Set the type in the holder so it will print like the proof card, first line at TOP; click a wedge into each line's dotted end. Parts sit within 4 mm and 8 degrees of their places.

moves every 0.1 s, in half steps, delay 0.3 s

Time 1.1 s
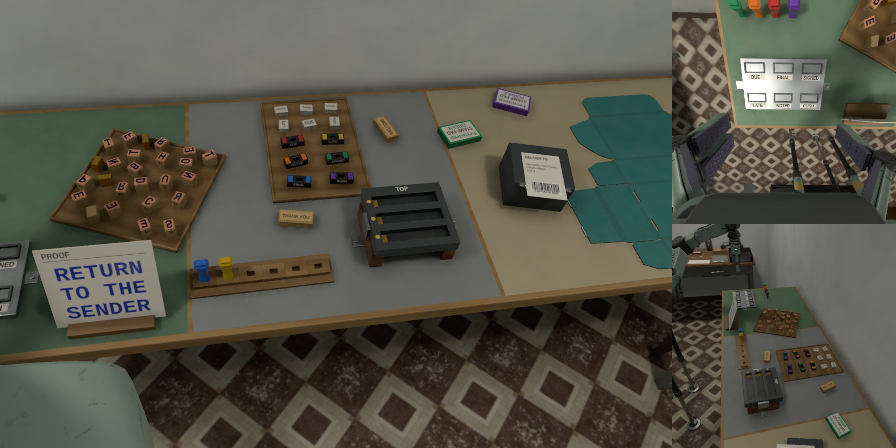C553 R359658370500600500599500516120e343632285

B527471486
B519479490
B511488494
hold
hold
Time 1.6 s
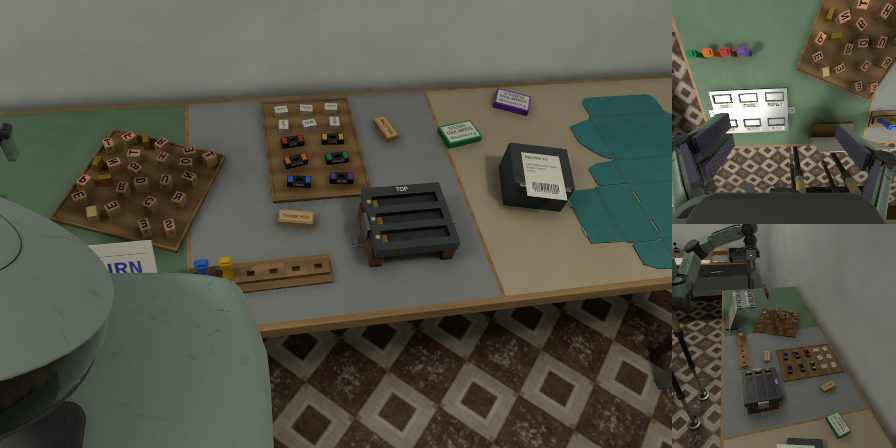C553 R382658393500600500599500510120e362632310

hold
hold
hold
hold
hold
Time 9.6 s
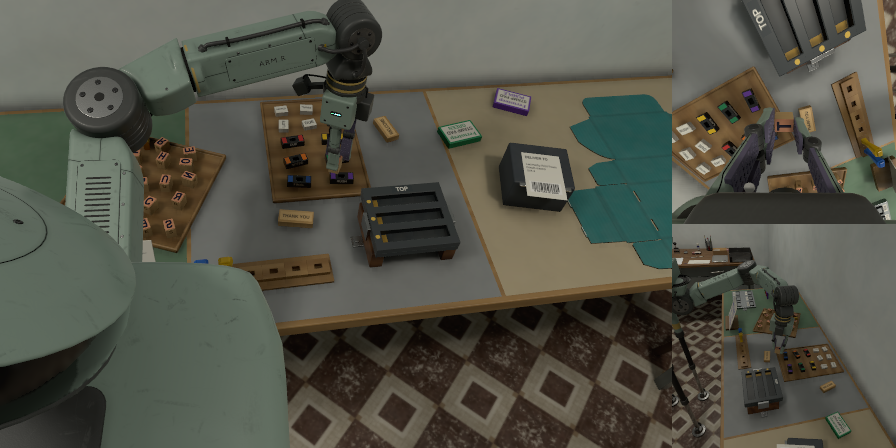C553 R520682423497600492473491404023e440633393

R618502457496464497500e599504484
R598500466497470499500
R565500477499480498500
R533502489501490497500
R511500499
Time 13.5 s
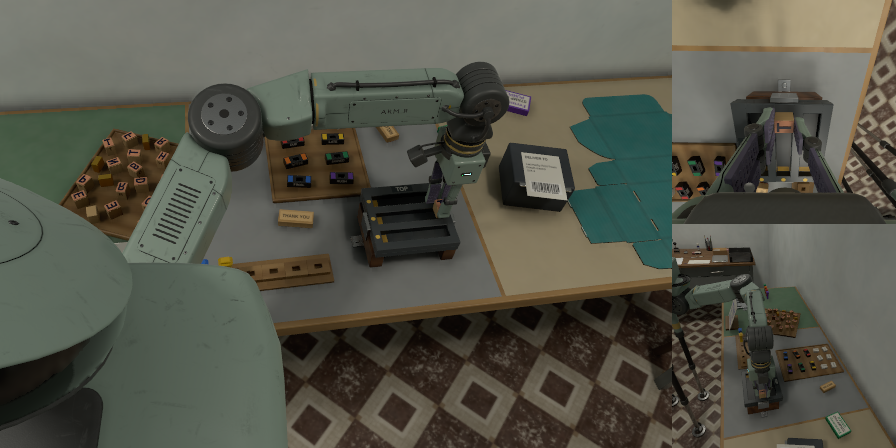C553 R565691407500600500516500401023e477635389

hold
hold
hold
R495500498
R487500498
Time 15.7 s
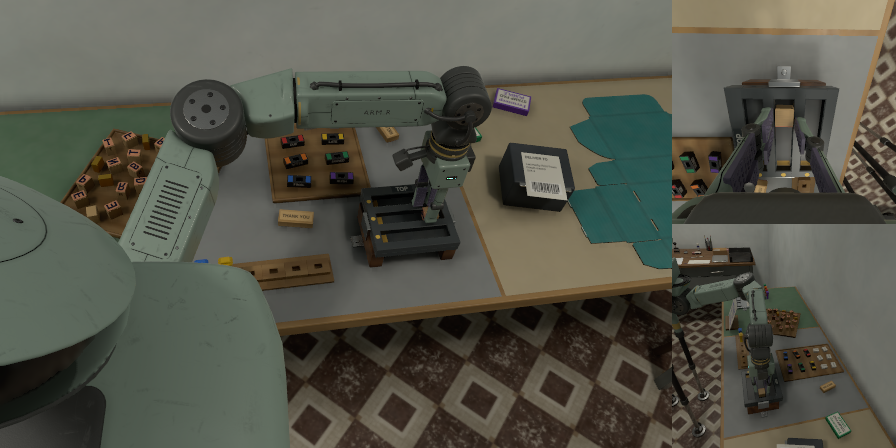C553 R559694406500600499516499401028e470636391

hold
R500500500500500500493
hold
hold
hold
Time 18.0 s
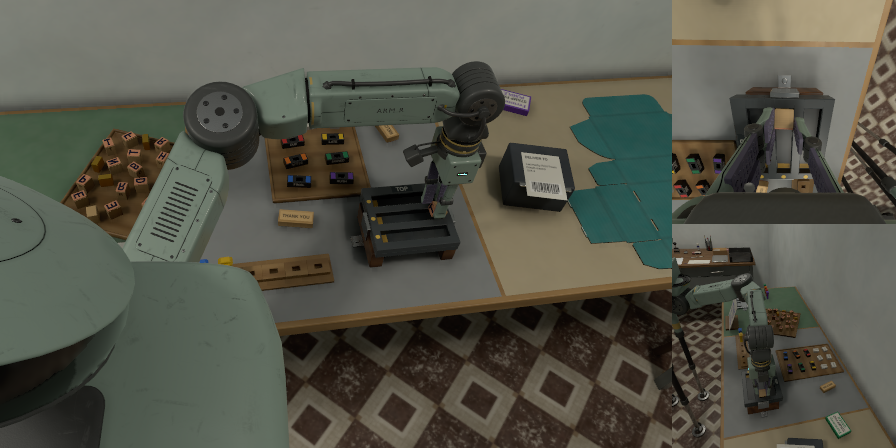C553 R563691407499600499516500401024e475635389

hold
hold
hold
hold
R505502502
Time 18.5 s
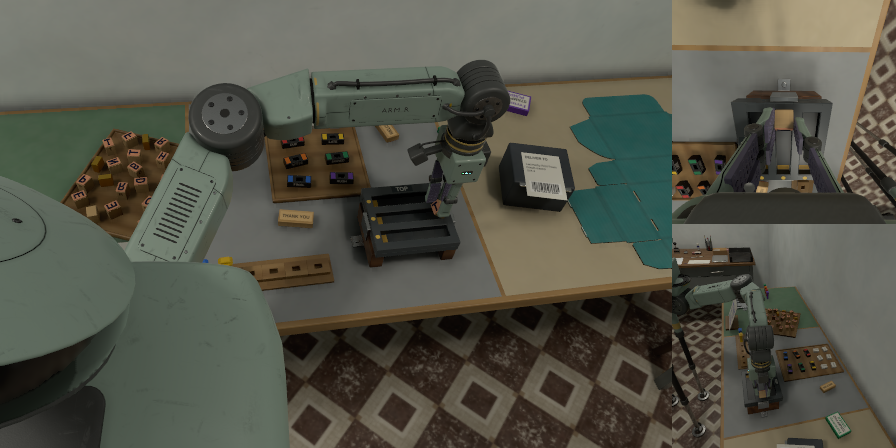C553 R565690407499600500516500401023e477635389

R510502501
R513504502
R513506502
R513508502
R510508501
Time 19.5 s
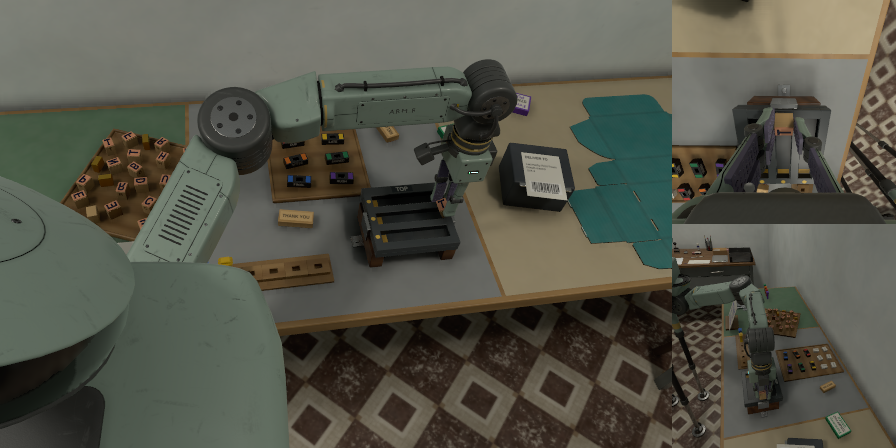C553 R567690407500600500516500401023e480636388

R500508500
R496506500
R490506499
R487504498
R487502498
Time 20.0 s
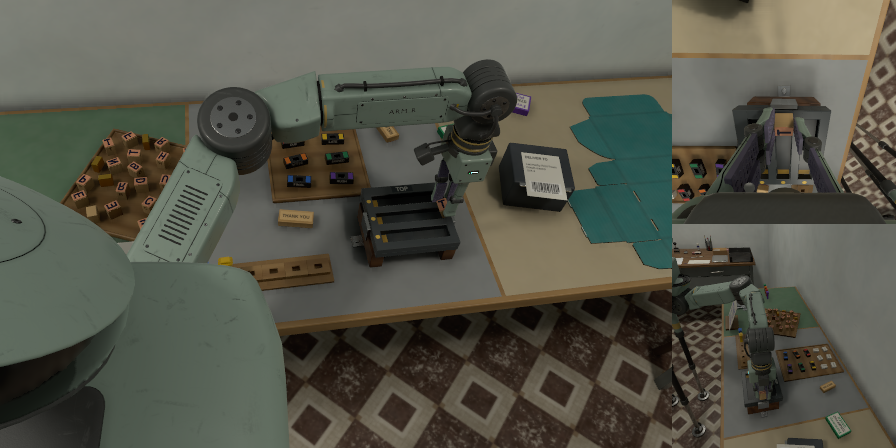C553 R567690407500600500516500401023e479636388

R490502499
R490504499
R490508499
R493510499e494498501
R500510500e500500500
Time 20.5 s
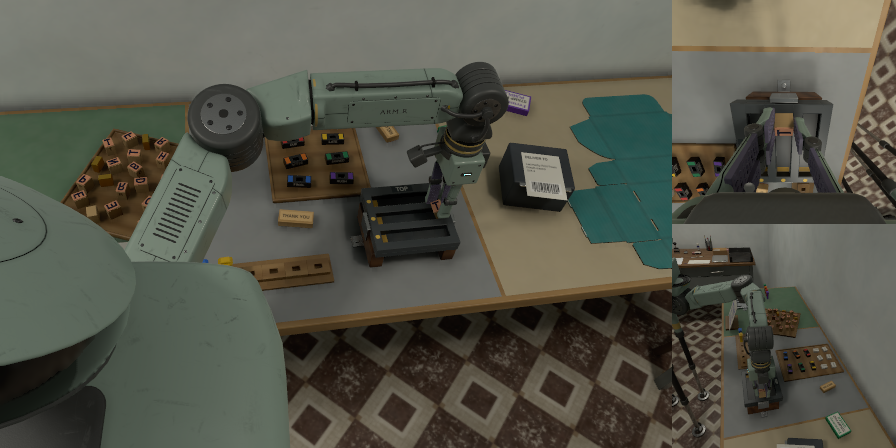C553 R564691407500600500516500401023e476636390

R504508500e506500499
R507508501
R510510501
R510512501
R510510501
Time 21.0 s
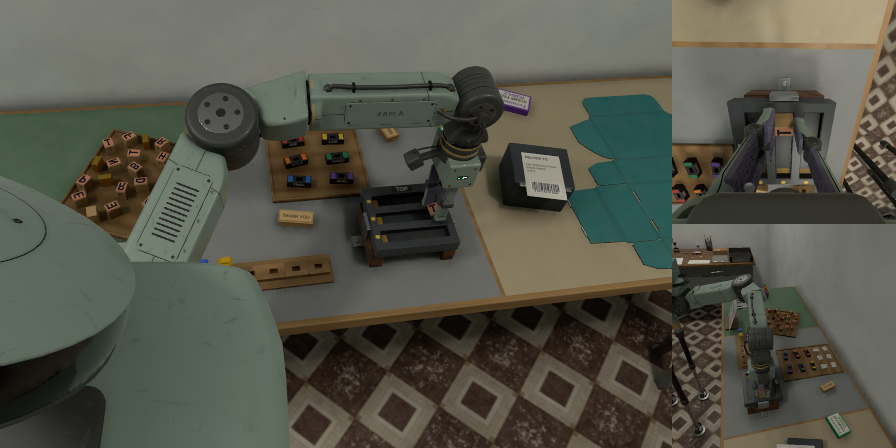C553 R564693407500600500516500401023e475636390

hold
hold
hold
hold
R503506501
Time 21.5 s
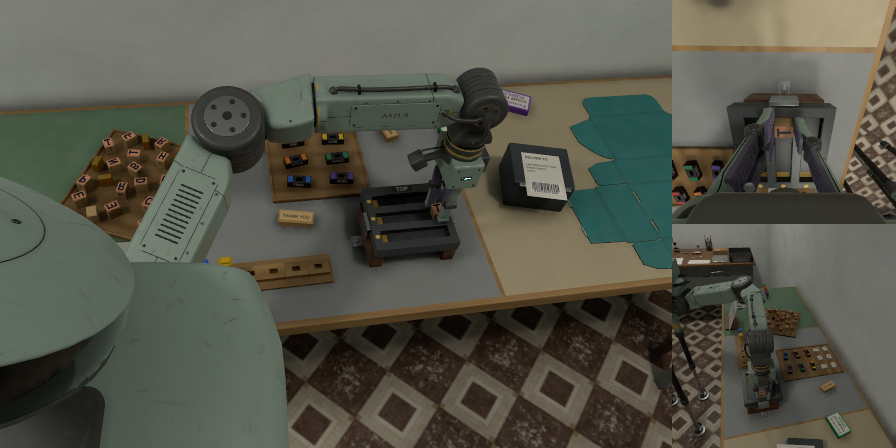C553 R565694407500600500516500401023e477636389

hold
hold
R503504501499500498504
R500502500
R500500500
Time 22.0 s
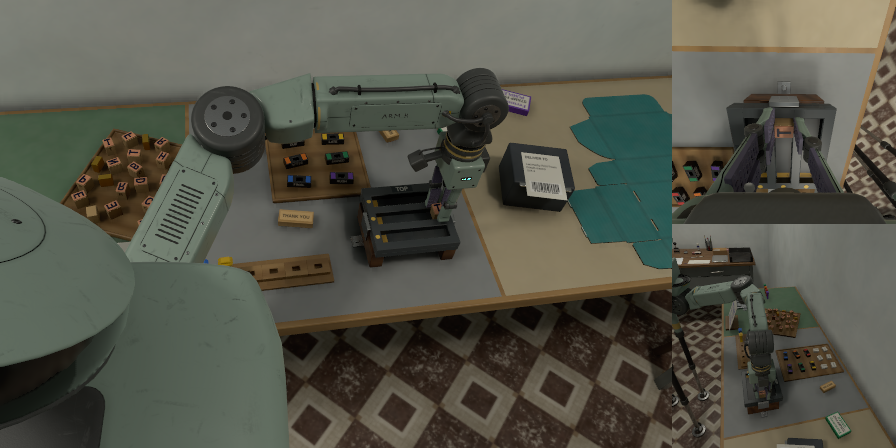C553 R565694407500600500516500401023e477636389

R500498500500500500500
hold
hold
hold
hold
R500488500
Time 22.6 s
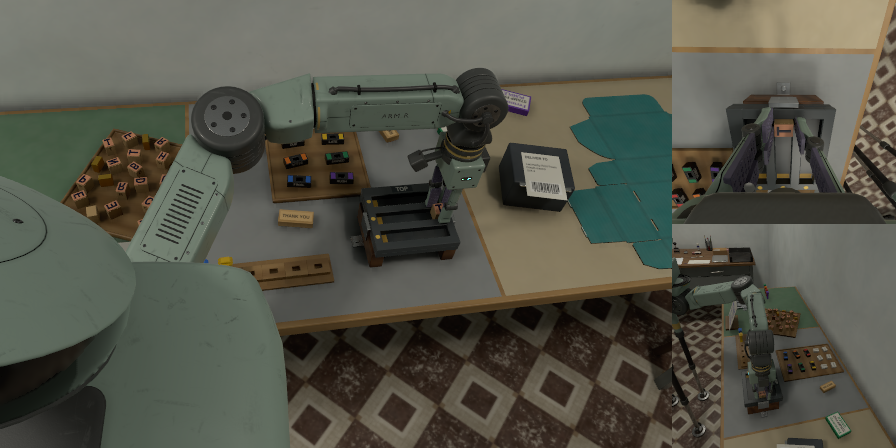C553 R566694407500600499516499401028e477637390

R497476502
R484464504500494500500
R465462511500488500503
R433474519500478500500
R403490527500468500500e407498522
R385500532500462500500e390500520
R375502535498458501500
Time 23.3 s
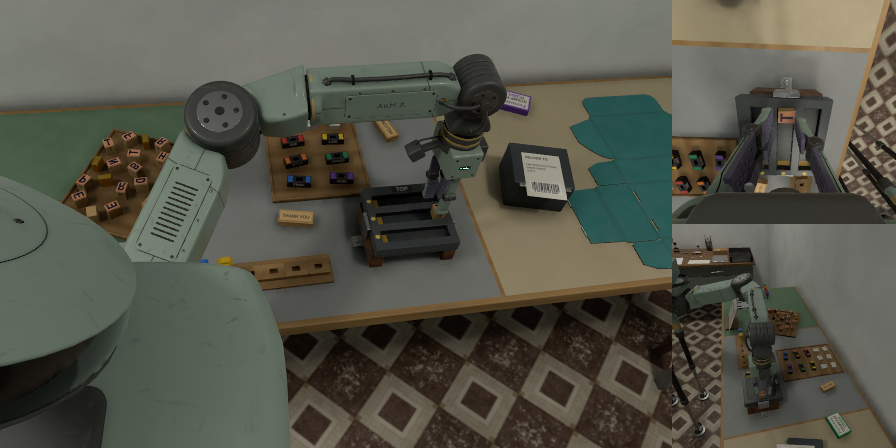C553 R561687409500600499522499402029e470633390

R371500535498456501500e383512508
R373500534498458501500
R374502536499458503500
R374502536499458503500e396494478
R375500535498458501500e401492471
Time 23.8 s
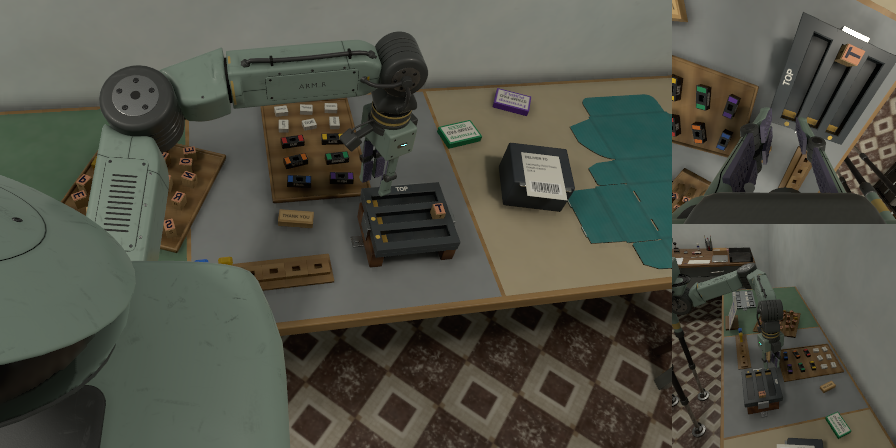C553 R533686416501600500551499414030e445634393

R372500537498456501500e403494465
R371500535498456501500e411496463
R374500534499458503500e419496461
R373500535501458502500e424498458
R375502535501460502500e433500457
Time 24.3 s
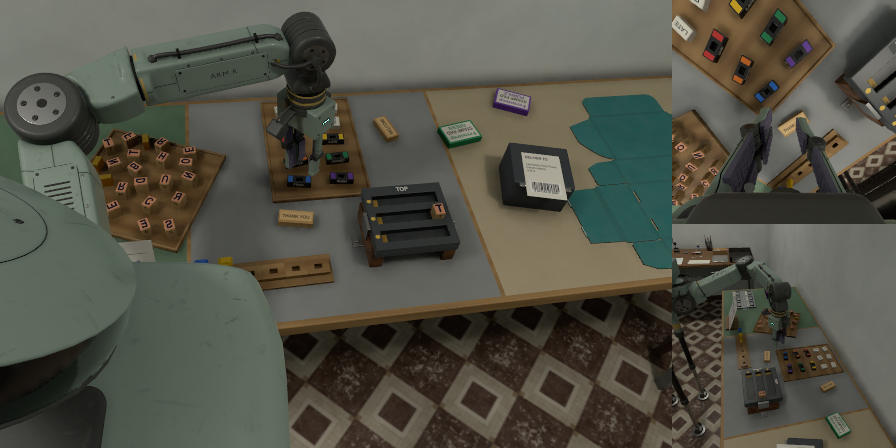C553 R499687426501600499580499441031e417634387

R374502536498458501500e437502457
R374504536498458501500e445500460
R387512531501462502500e455502465
R403522527501466502500e461512471
R436538517501478502500e472520483
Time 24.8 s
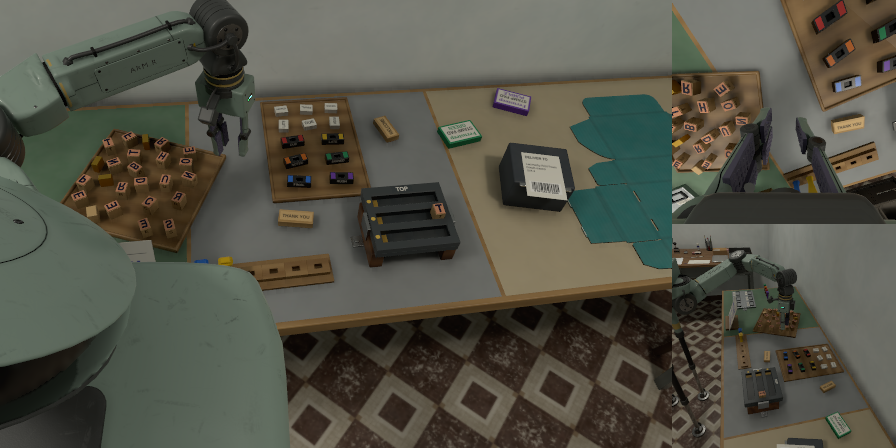C553 R466687435501600499597499475031e398634376

R463550512501488502500e483520494
R489548504e491520500
R497542499e495518503
R500530500500500500500e497514502
R500516500e498506501
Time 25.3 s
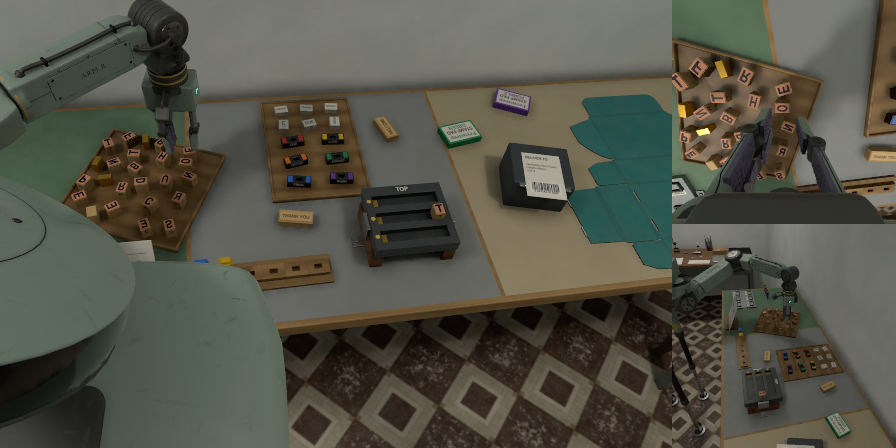C553 R445694440500600500600500500031e388637370

hold
hold
R500500500
hold
hold
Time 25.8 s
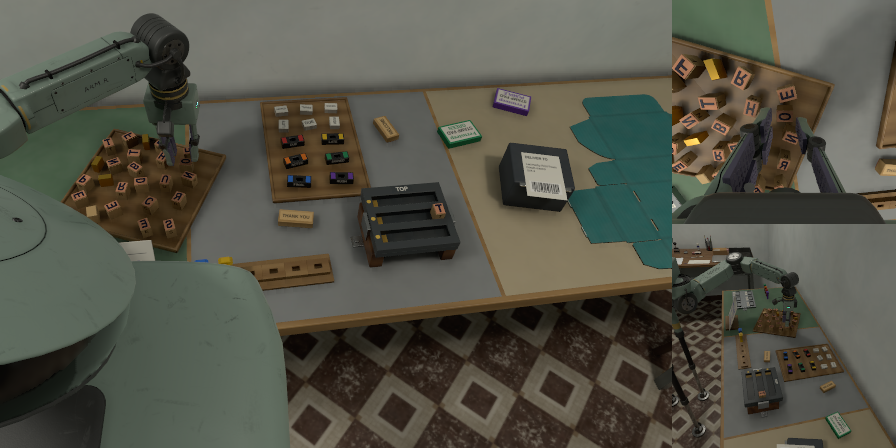C553 R444701440500600499600500500031e388640370

R501508502
R501516502500498500500
R501524502
R502524499
R502518499
R500510500500500500489
R500506500
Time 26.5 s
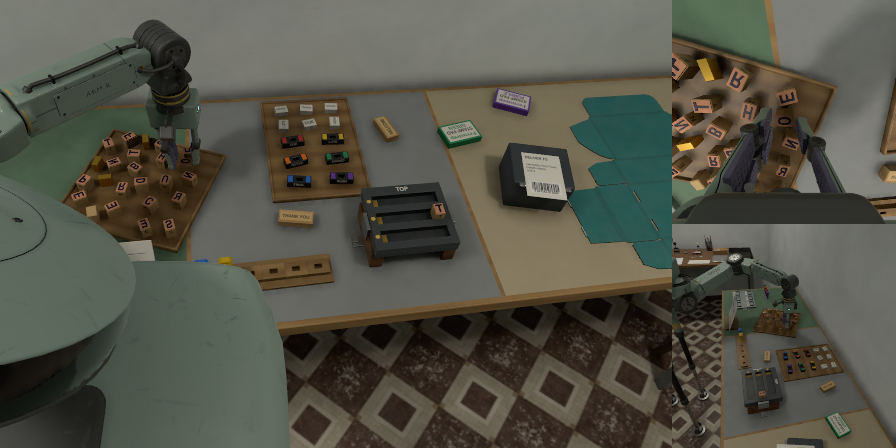C553 R444704441500600499600500501031e387641371

R500504500
hold
hold
R500490500500500500495
R502474499
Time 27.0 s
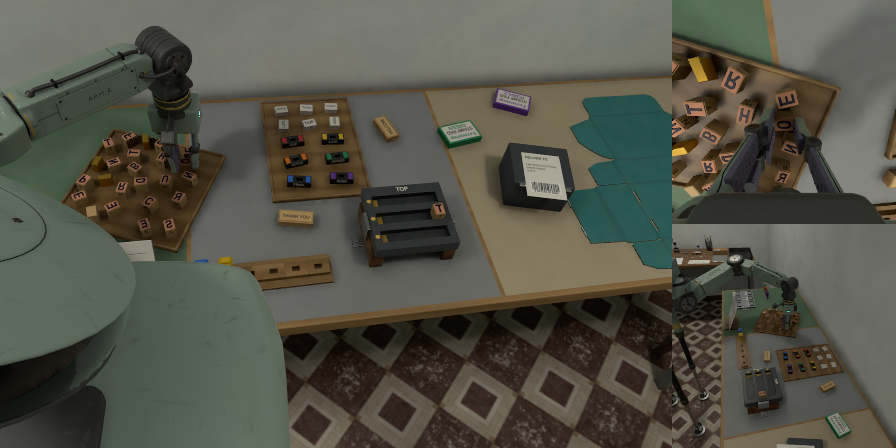C553 R444706441500600500600500501023e387643371

R508440498500504500500e510468497
R522416495500508500500e518456499
R554410486499518498500e529456507
R587422475498530497500e539468520
R614450466498542497500e547482531
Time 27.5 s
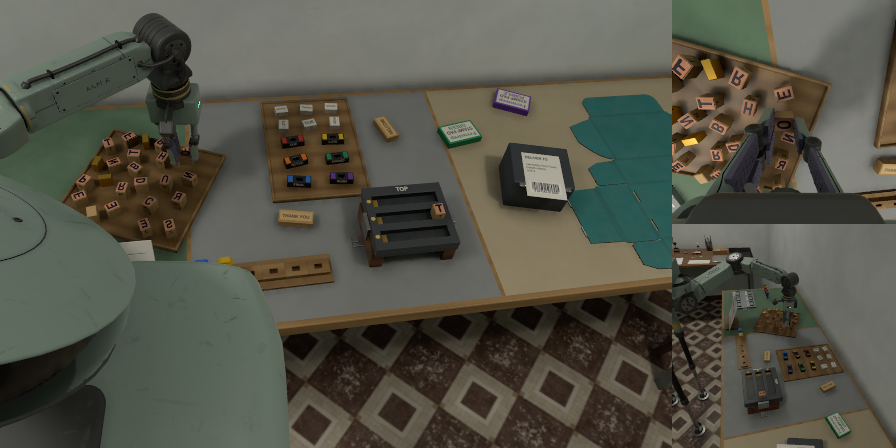C553 R446698440500600500600500499023e388640371

R627478461500546496500e552496540
R633498460499548494500e559504545
R636500461497548495500e568506547
R633500460497548495500e576508547
R632500461497548495500e582510544
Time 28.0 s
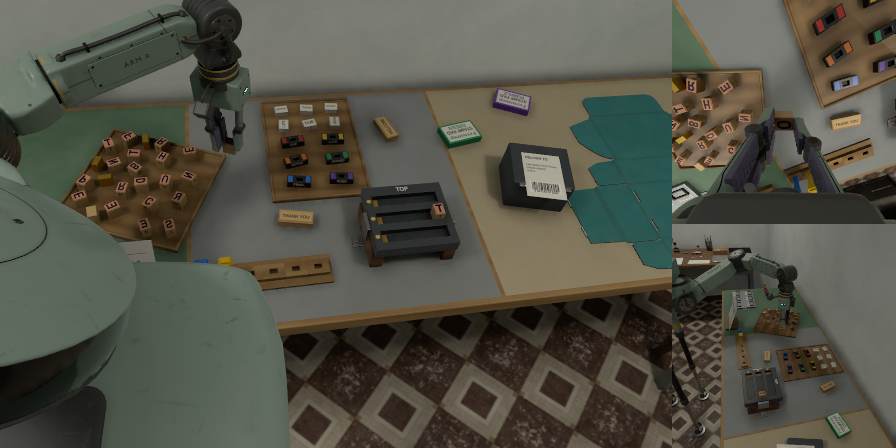C553 R475684432503600498593497463023e402633379

R633502460497548495500e591512543
R633500460497548495500e598512539
R630500462497546495500e603512532
R633500460497548495500e613514526
R633500460495548496500e621514520
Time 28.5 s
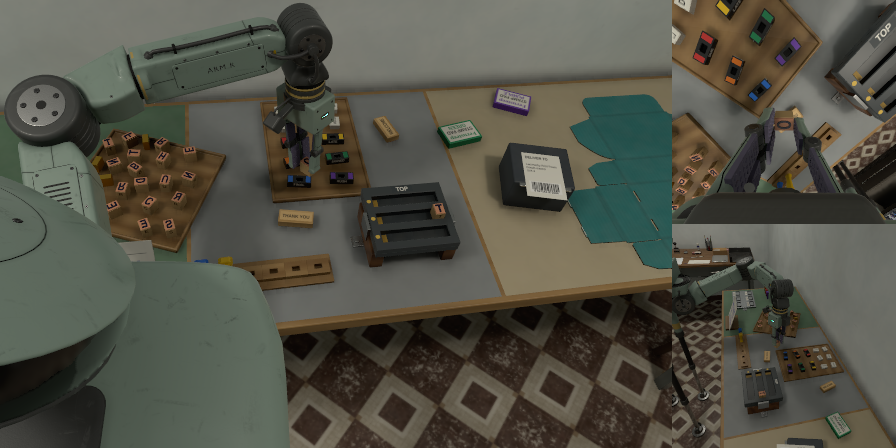C553 R510684421505600493568492427023e425635391

R632500461496546497500e627512509
R627500461496546497500e625510499
R614502466498542497500
R585500475498530497500
R551504485499518498500
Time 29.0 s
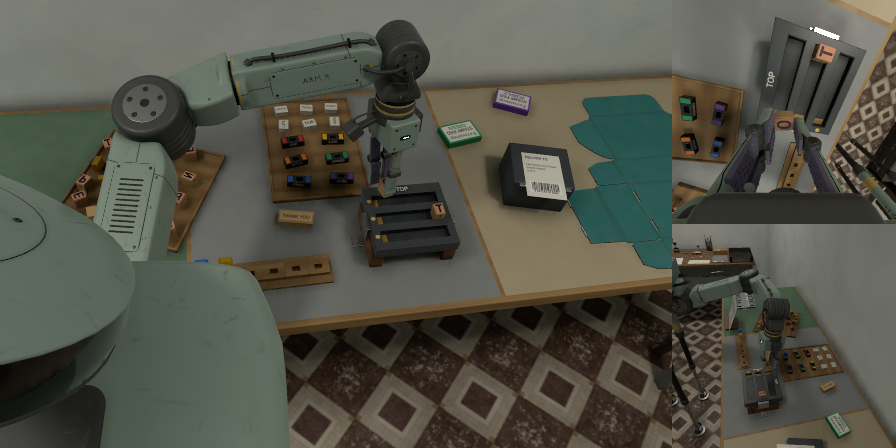C553 R542684412503599488535487407023e451638395

R524510494
R506516499
R498520501
R498522501500500500500
R500516500
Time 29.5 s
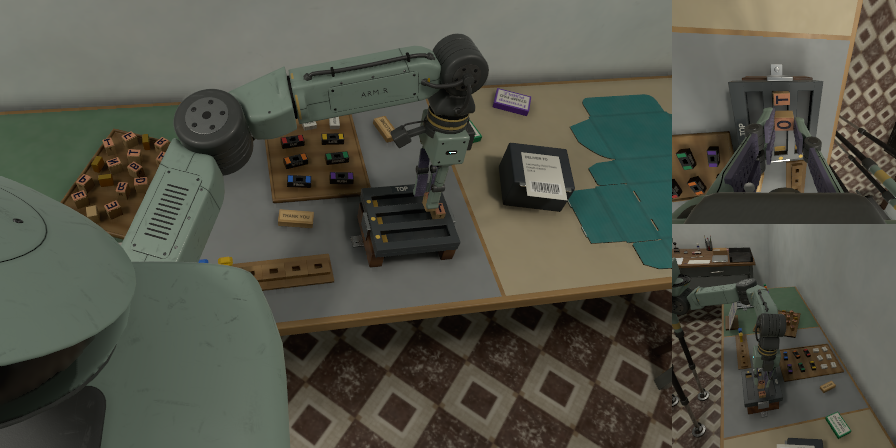C553 R558686407502599486516486402023e471642393

R500510500
hold
hold
hold
hold
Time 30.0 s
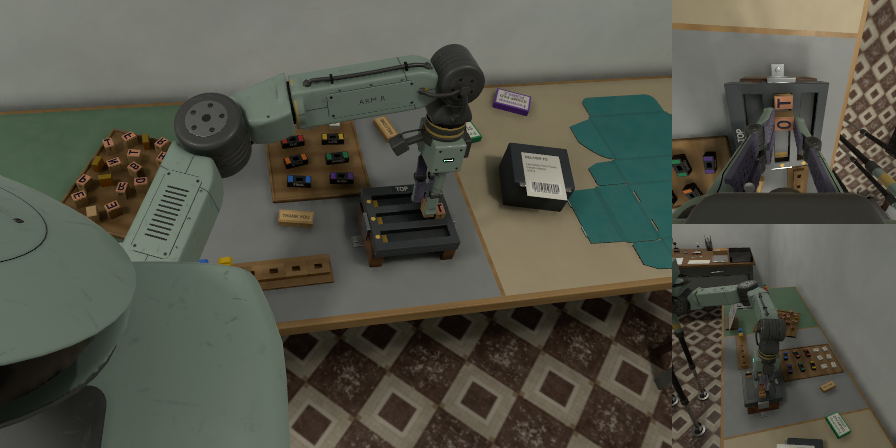C553 R558689407502599486516485402023e470643394

hold
R501500502
R503504501
R503506501
R503508501
R501508502
R500510500502500499500e496496500
R500510500507500501500
R501508497513500502500
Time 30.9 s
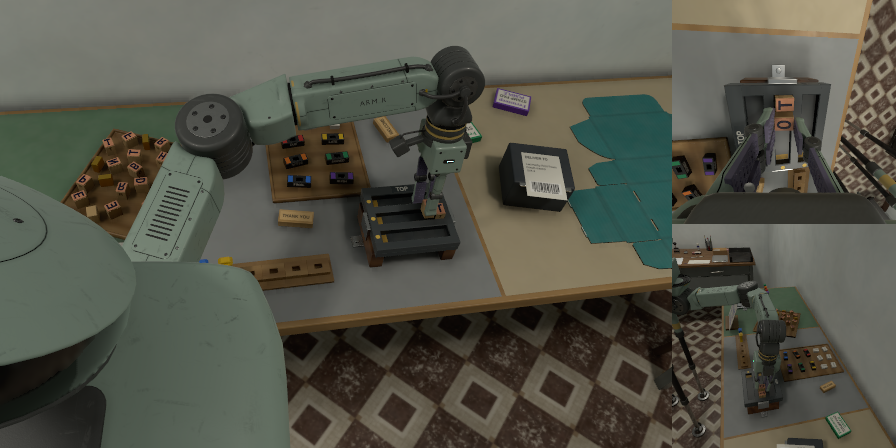C553 R558690407502599486516486402023e471644394

R503508496515500503500
R503510496517500502500
R503508496514500501510
R502502499505500502504
hold
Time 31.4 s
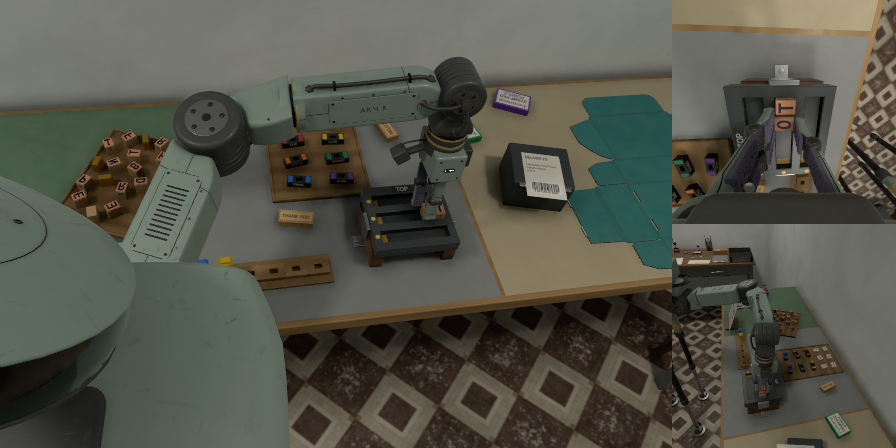C553 R559693407501600493516493401023e470642393

R500500500
hold
hold
hold
R500488500
R497476499
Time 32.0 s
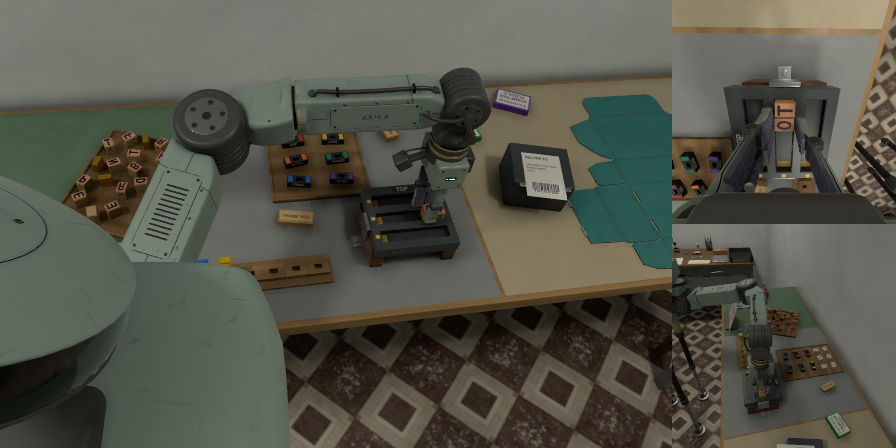C553 R559694406500600499516499401027e470641393

R482466501
R462464501e462476501
R428476502500498500500e426478507
R398490502500496500500e396486510
R380500503500496500500e378494507
R374502504500496500500e373496498
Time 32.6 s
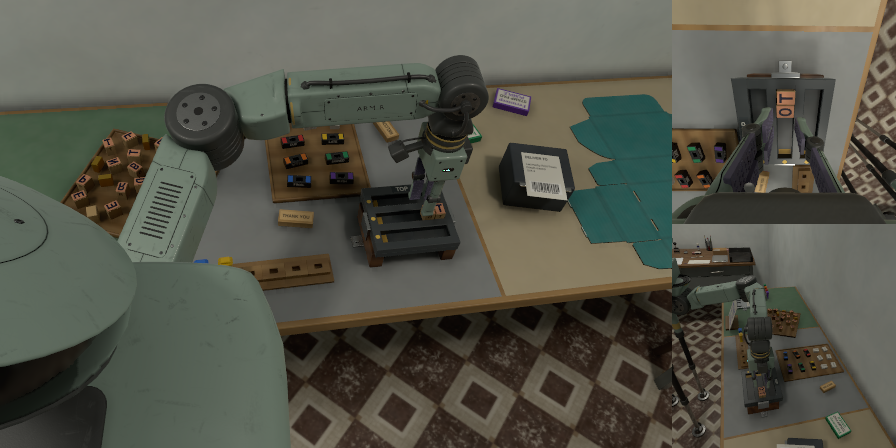C553 R554687406500600500516500401027e462637393

R368500502498496501500e372498489
R367500503498494501500e375502481
R367500503e377506473
R368502502498496501500e381508463
R368502502498496501500e385510454
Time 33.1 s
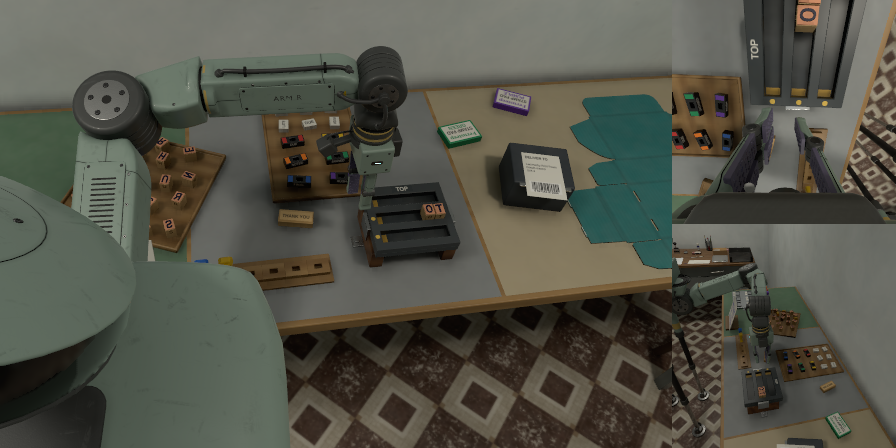C553 R525686407501600500519500402027e436636393

R367500503499496503500e387512446
R368500502499496503500e396514441
R367500503498494501500e398518433
R368500502e404520427
R366500502498496501500e410522422
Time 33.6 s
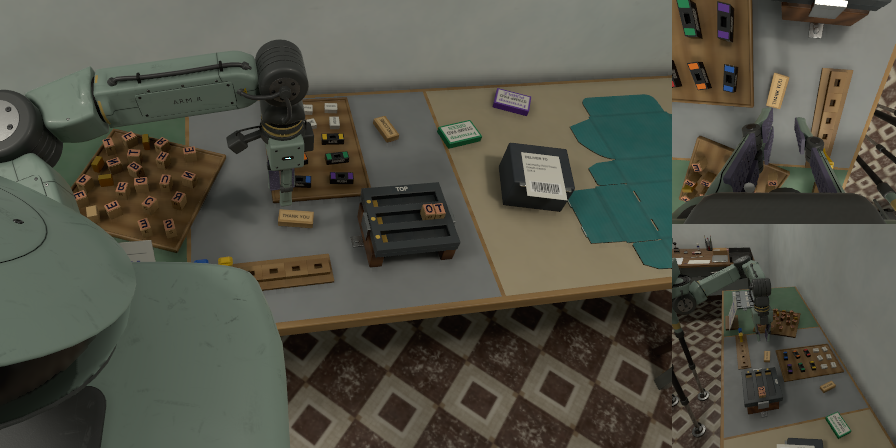C553 R491686407501600500523500403027e404638382

R370500501499496503500e424506417
R371500503499496503500e435486408
R371500503498496501500e442492409
R368500502498494501500e448510415
R369502504e456508417
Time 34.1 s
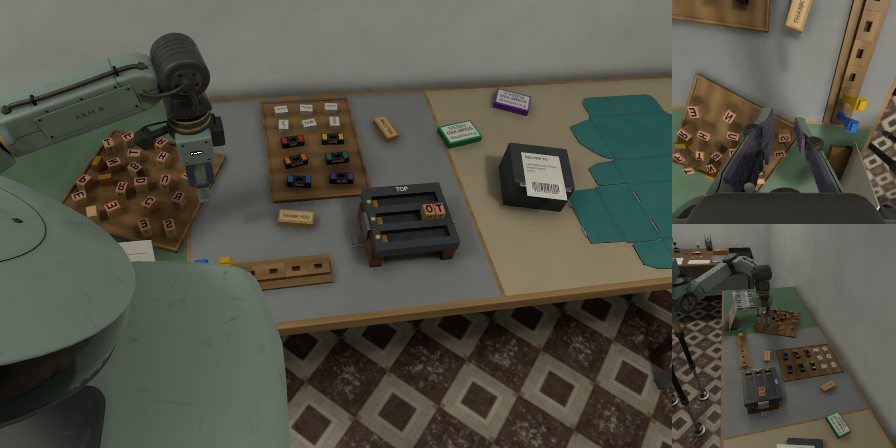C553 R453686408500600500527500404027e376641357

R373504502501496502500e467490416
R382510502501496502500e475492427
R402520502501496502500e480510447
R433538503e485524469
R464550502e489528485
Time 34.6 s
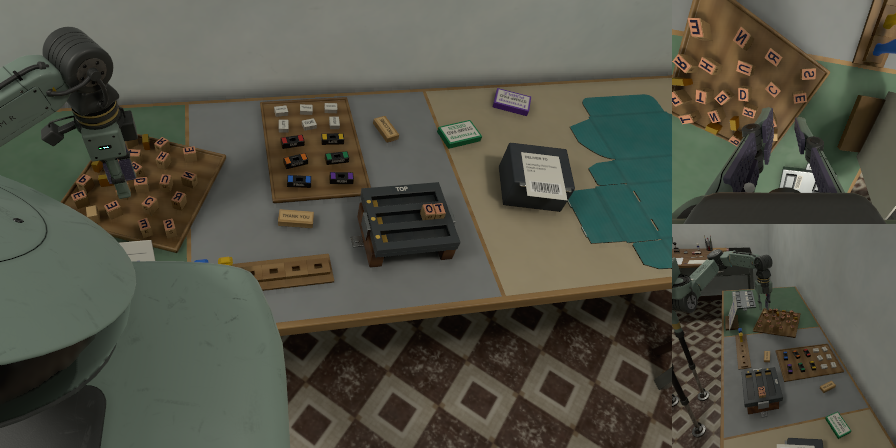C553 R422687408501600499531499405027e367642339

R487550501e493528495
R497542499e496516497
R502528499e498510501
R503514501
hold
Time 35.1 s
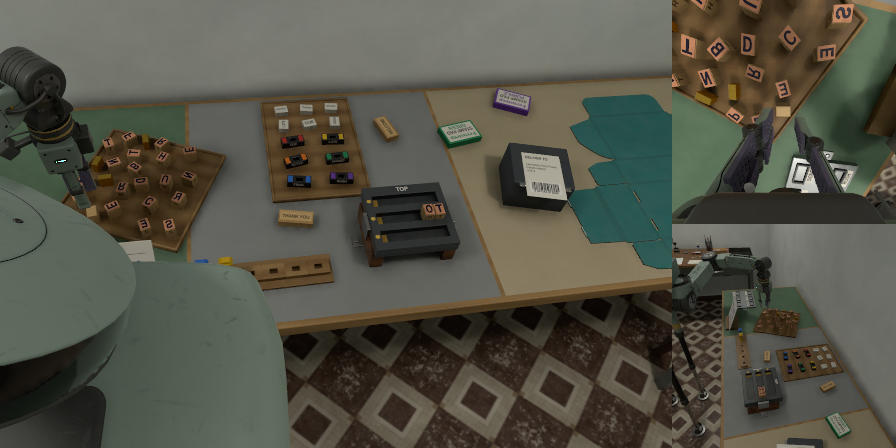C553 R406696409500600500532500405027e363647330

R500502500
hold
hold
hold
R500502500500500500503
R500506500
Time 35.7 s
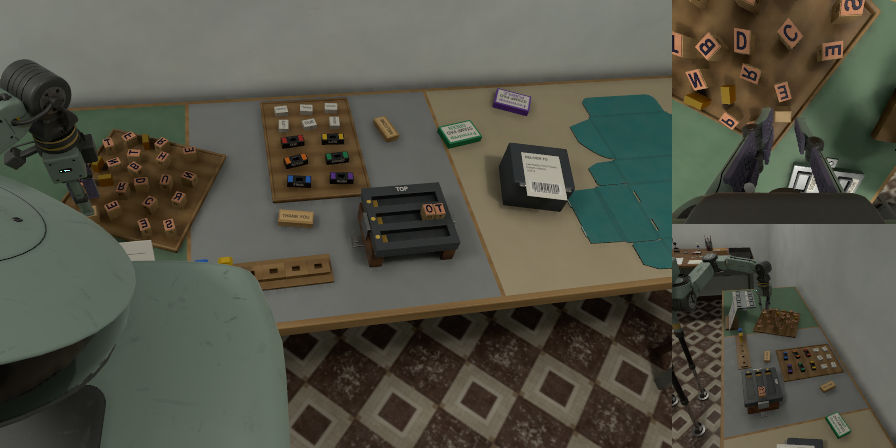C553 R406700409500600500532500405027e362649330

R500512500
R500516500
R500522500
R500522500
R500516500
R500510500500500500489
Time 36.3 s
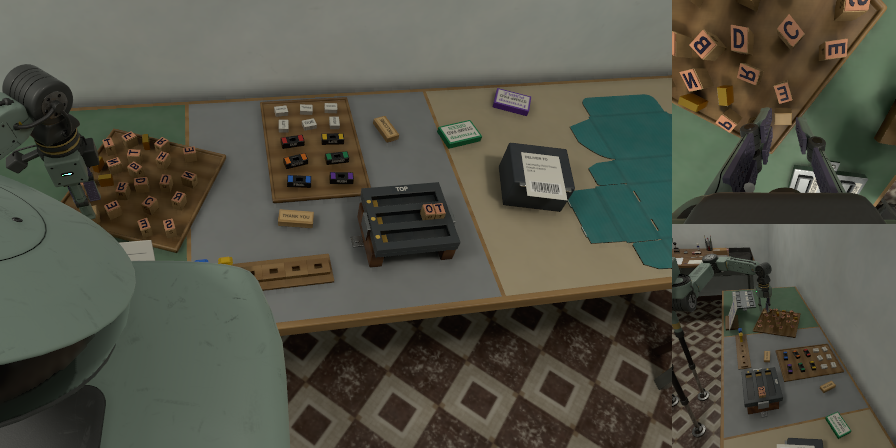C553 R406703409500600500532500405030e362650330

hold
R500504500
hold
hold
R500490500500500500495
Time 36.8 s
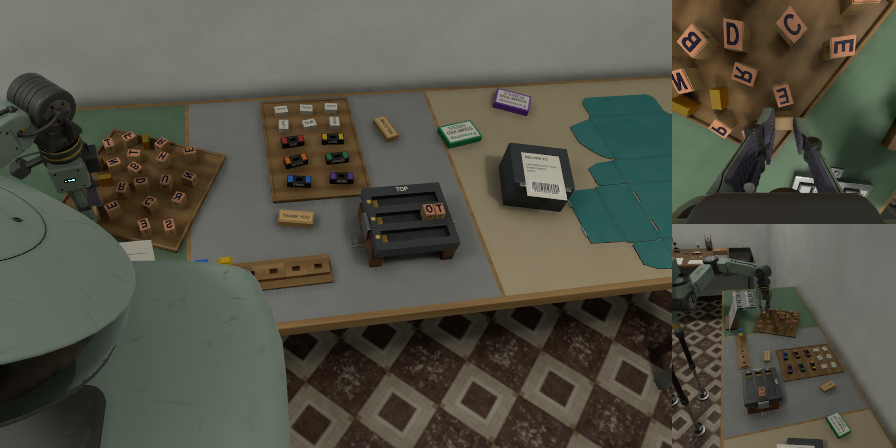C553 R406706409500600500532500405024e362652330

R503472501
R509440500e507466505
R525416500498502501500e512452514
R556410498497502499500e522444531
R589422499497504499500e529448548
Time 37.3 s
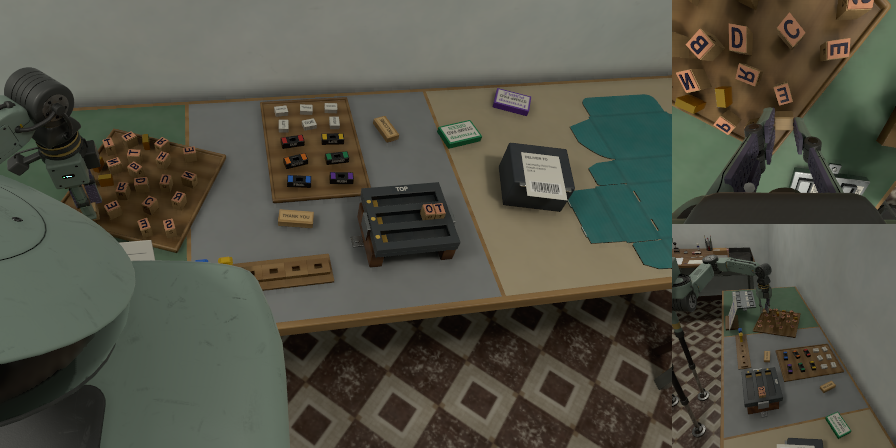C553 R407702409500600500532500405023e362652330

R616452499497504499500e536458565
R634478498495504498500e542468580
R637496499495504498500e547478584
R639500498496506497500e554480584
R642502496496506497500e564480586
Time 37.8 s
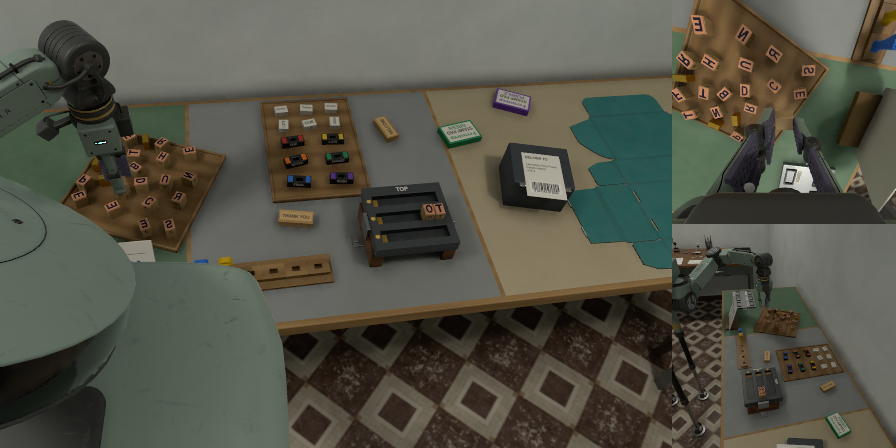C553 R431684408500600497530498405023e371637344

R638502496496504497500e572480584
R639500498496504497500e581482583
R637500499498504497500e586492580
R639500498498504497500e594518587
R636500497496504497500
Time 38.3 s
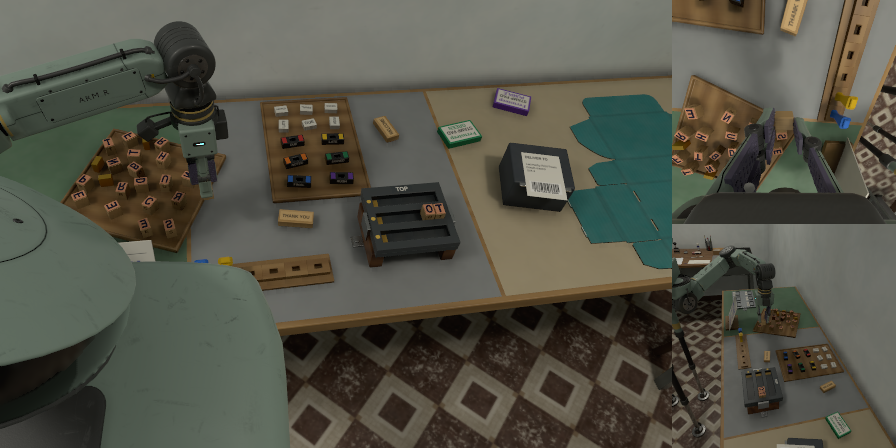C553 R464684408500600494526494404023e385632363

R638502496496504497500
R639502498496504497500e618498555
R637500499498504497500e618496544
R639500498499506498500e625498535
R636500497499506498500e628504527
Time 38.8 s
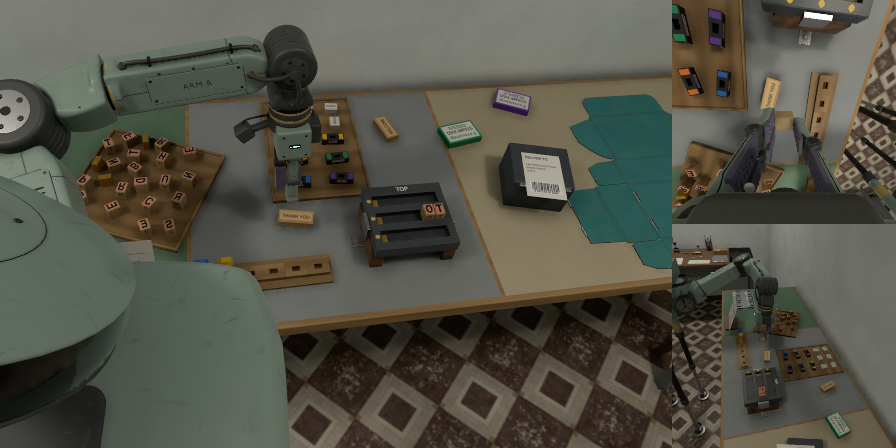C553 R501684407501600490522490403023e411634384

R637500499496504497500e632510518
R631500500496504497500e628512508
R619502500e616512499
R589502499501502497500e587508495
R556504501501502497500
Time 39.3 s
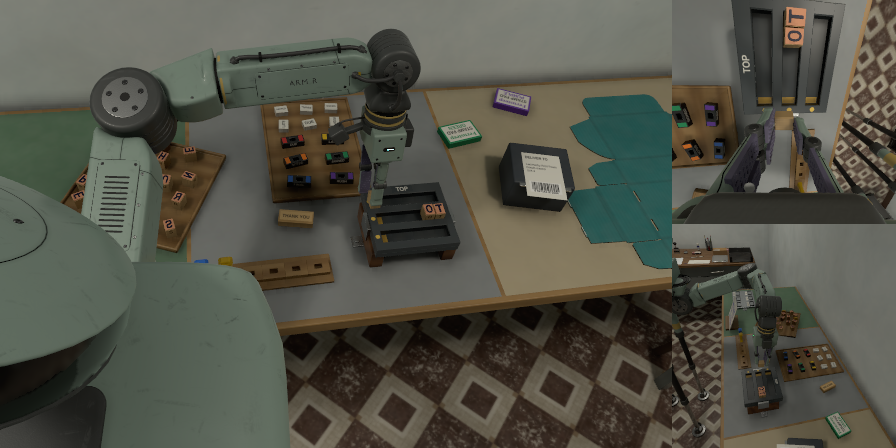C553 R540684406501599486517486402023e452635393

R523510503
R506516503
R499522503
R499522503
R498516501
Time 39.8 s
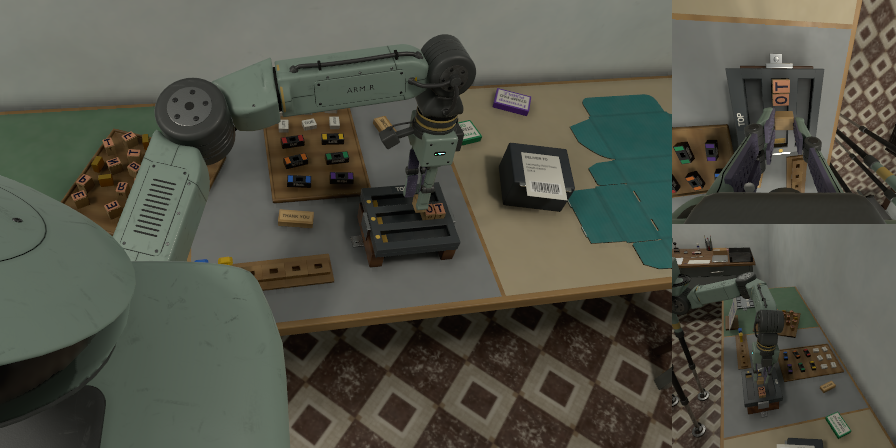C553 R554685406502599486515486402023e465636393

R500508500
hold
R500502500
hold
hold
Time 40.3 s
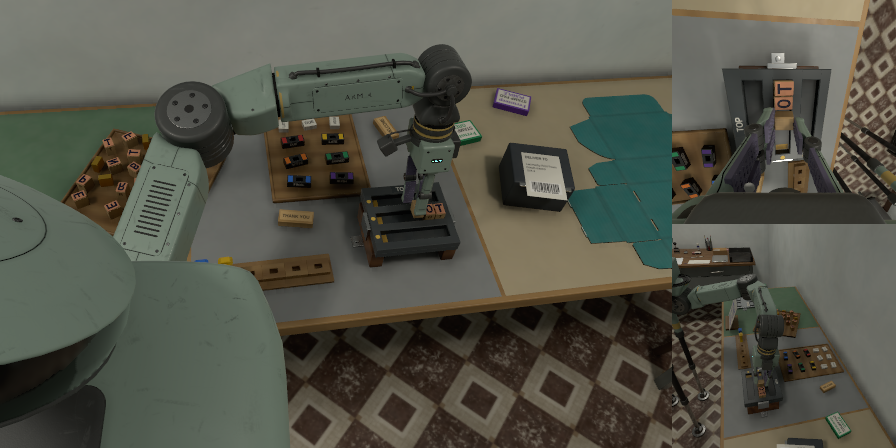C553 R554689406502599486515486402023e465639394

hold
R502500499
R503504501
R503506501
R503508501
R500508500
R500510500503500501500
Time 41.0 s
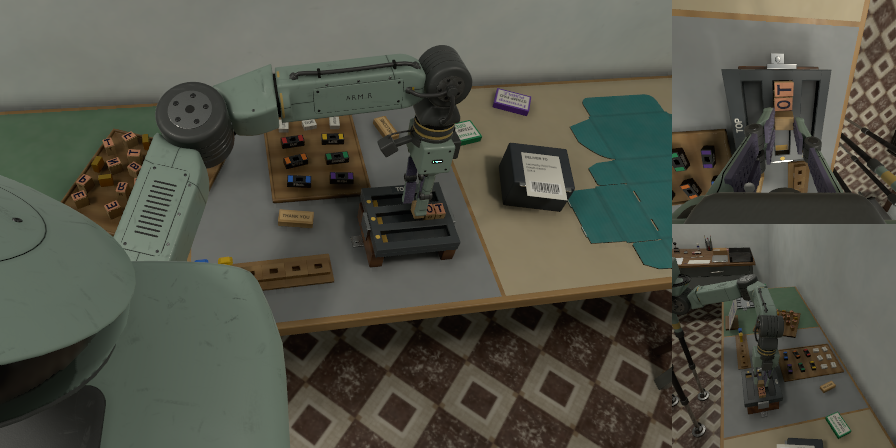C553 R554690406502599486515486402023e465639394

R500510500505500502500
R502508499513500502500e500486496
R503508496517500502500e499480494
R503508496517500502500e499482494
R503506496513500502510
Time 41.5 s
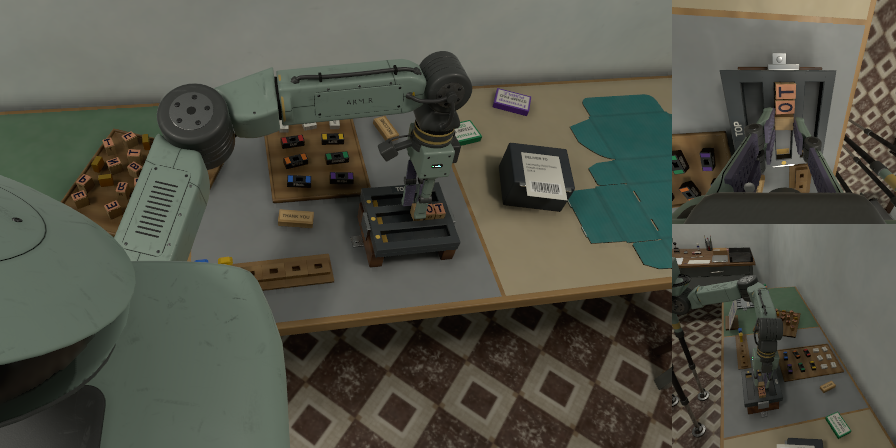C553 R554692406502599488515488402023e465640394

R502502499505500502504
hold
hold
hold
hold
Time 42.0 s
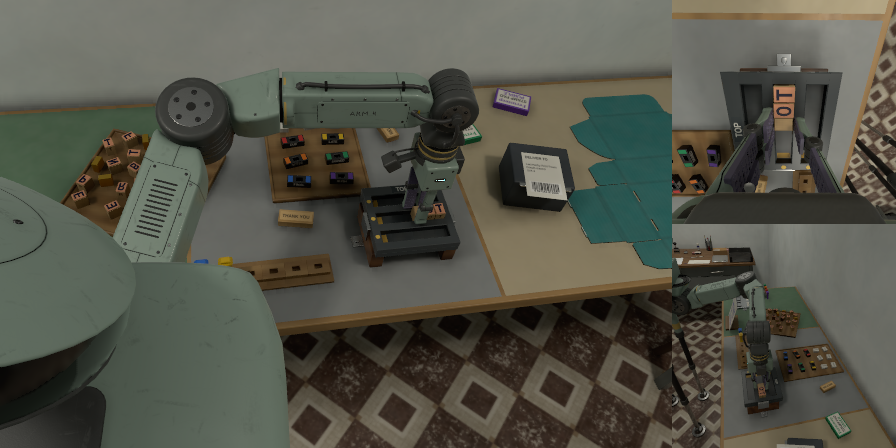C553 R555694405500600500515500401027e465636392

R500488500
R496476500
R482466505
R463466512500498500503
R430478523500494500500e435480502
R400492531500492500500e405484503
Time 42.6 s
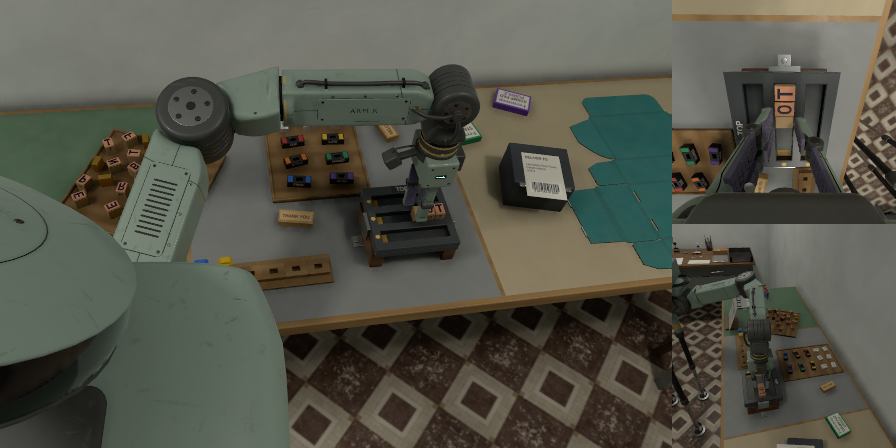C553 R554690406500600499515499401027e464635392

R381498537500492500500e388494501
R375500538500492500500e386522504
R369500541498492501500
R374502541498492501500
R374502541498492501500
